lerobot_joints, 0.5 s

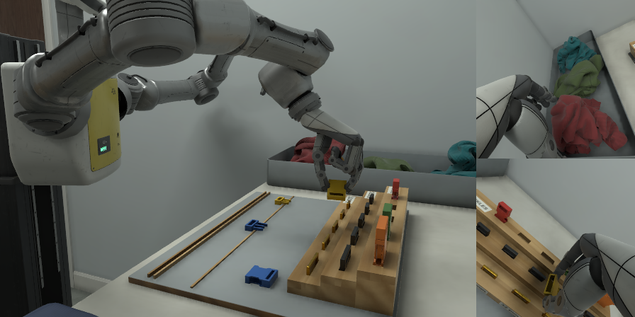R joints 95 67 -85 101 -113 76 -103, 659 -245 133, 0 -5 -100, 95 -32 2, 15, tips 15 27 134, 17 69 135, 7 48 68, -11 47 60. L joints 61 73 -22 124 75 -100 56, 592 325 294, 0 0 -100, -100 0 0, 104, tips 9 10 133, 25 -112 135, 6 -113 135, -11 -113 131. Torso joints 591. Base. Camera 490 -987 329, -3 98 -19, 100 3 0
{"right_j1.pos": 94.7, "right_j2.pos": 66.7, "right_j3.pos": -85.4, "right_j4.pos": 100.9, "right_j5.pos": -112.8, "right_j6.pos": 75.6, "right_j7.pos": -103.2, "right_grip.pos": 15, "right_thumb_x.pos": 14.7, "right_thumb_y.pos": 27.3, "right_thumb_z.pos": 134.2, "right_index_x.pos": 16.9, "right_index_y.pos": 69.4, "right_index_z.pos": 135.1, "right_middle_x.pos": 7.4, "right_middle_y.pos": 48.2, "right_middle_z.pos": 67.8, "right_ring_x.pos": -11.0, "right_ring_y.pos": 46.8, "right_ring_z.pos": 60.2, "left_j1.pos": 60.8, "left_j2.pos": 73.0, "left_j3.pos": -22.5, "left_j4.pos": 123.7, "left_j5.pos": 75.0, "left_j6.pos": -100.3, "left_j7.pos": 55.8, "left_grip.pos": 100, "left_thumb_x.pos": 8.8, "left_thumb_y.pos": 9.9, "left_thumb_z.pos": 133.1, "left_index_x.pos": 24.9, "left_index_y.pos": -112.5, "left_index_z.pos": 134.8, "left_middle_x.pos": 6.5, "left_middle_y.pos": -112.6, "left_middle_z.pos": 135.3, "left_ring_x.pos": -11.4, "left_ring_y.pos": -113.3, "left_ring_z.pos": 131.3, "t1.pos": 591.3, "forward.pos": 0.0, "left.pos": 0.0, "turn_left.pos": 0.0}

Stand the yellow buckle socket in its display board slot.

{"right_j1.pos": 94.0, "right_j2.pos": 55.2, "right_j3.pos": -82.4, "right_j4.pos": 89.3, "right_j5.pos": -118.0, "right_j6.pos": 88.4, "right_j7.pos": -58.1, "right_grip.pos": 1, "right_thumb_x.pos": 15.6, "right_thumb_y.pos": 47.5, "right_thumb_z.pos": 129.0, "right_index_x.pos": 19.6, "right_index_y.pos": 50.3, "right_index_z.pos": 129.0, "right_middle_x.pos": 7.4, "right_middle_y.pos": 48.0, "right_middle_z.pos": 67.6, "right_ring_x.pos": -11.0, "right_ring_y.pos": 46.9, "right_ring_z.pos": 60.2, "left_j1.pos": 60.8, "left_j2.pos": 73.0, "left_j3.pos": -22.4, "left_j4.pos": 123.7, "left_j5.pos": 75.1, "left_j6.pos": -100.3, "left_j7.pos": 55.8, "left_grip.pos": 100, "left_thumb_x.pos": 8.8, "left_thumb_y.pos": 9.9, "left_thumb_z.pos": 133.1, "left_index_x.pos": 24.9, "left_index_y.pos": -112.5, "left_index_z.pos": 134.8, "left_middle_x.pos": 6.5, "left_middle_y.pos": -112.6, "left_middle_z.pos": 135.3, "left_ring_x.pos": -11.4, "left_ring_y.pos": -113.3, "left_ring_z.pos": 131.3, "t1.pos": 591.3, "forward.pos": 0.0, "left.pos": 0.0, "turn_left.pos": 0.0}
